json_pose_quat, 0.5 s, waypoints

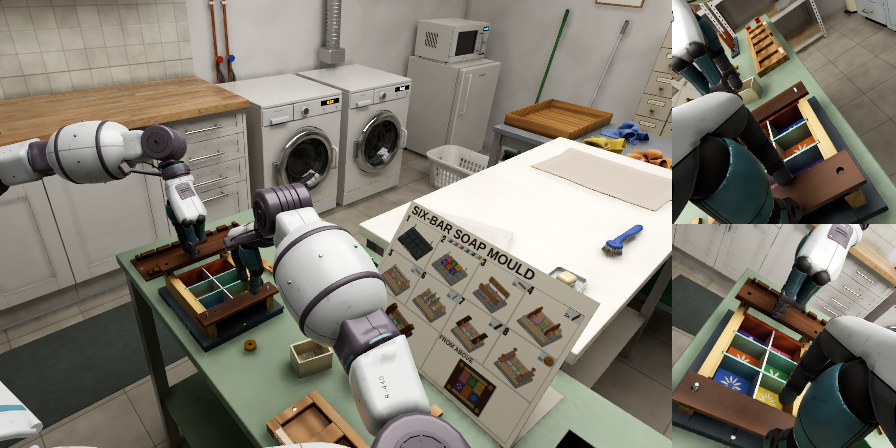R 645 -99 134, 0 0 -100, 37 93 0, 14, tips 22 34 153, 23 83 155, 9 54 93. L 666 114 114, -2 0 -100, 23 97 -1, 5, tips 21 -40 153, 24 -77 155, 9 -55 79. Base. Camera 116 -647 728, 72 46 -52, 56 -83 4
{"right": {"position": [0.645, -0.099, 0.134], "rotation": [0.001, 0.187, 0.982, 0.000], "gripper": 0.014, "thumb": [0.022, 0.034, 0.153], "index": [0.023, 0.083, 0.155], "middle": [0.009, 0.054, 0.093]}, "left": {"position": [0.666, 0.114, 0.114], "rotation": [0.010, -0.115, -0.993, 0.002], "gripper": 0.005, "thumb": [0.021, -0.040, 0.153], "index": [0.024, -0.077, 0.155], "middle": [0.009, -0.055, 0.079]}, "base": [0.000, 0.000, 0.000]}

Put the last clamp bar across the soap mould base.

{"right": {"thumb": [0.022, 0.033, 0.153]}, "left": {"position": [0.666, 0.114, 0.103], "rotation": [0.009, -0.115, -0.993, 0.002], "gripper": 0.000, "thumb": [0.022, -0.051, 0.150], "index": [0.025, -0.067, 0.152]}}
